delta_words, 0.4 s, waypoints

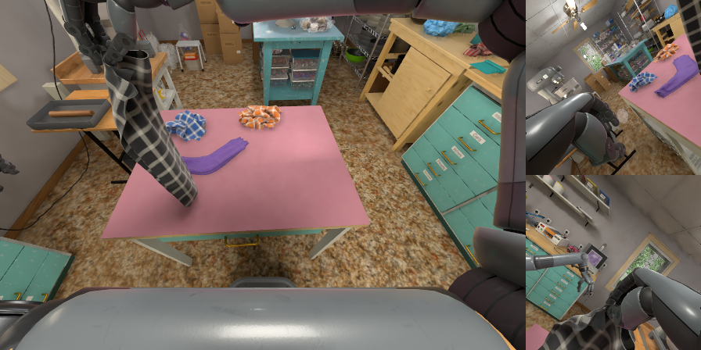R -247 118 315, -50 87 -1, -87 -50 -3, 0, tips 15 45 121, 24 58 124, 6 59 125, -13 52 121. L -663 365 250, 5 97 25, -15 25 -96, 30, tips 17 -23 123, 26 -70 125, 6 -70 125, -15 -70 121. Base. Head 0 54. Camera 701, 0 81 58, 100 0 0

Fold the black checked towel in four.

R right 1t506526486i498480491m500490495r500500500 L right 1 down 1 open 1t500501500i500500500m500500500r500499500 B499500500 E500498
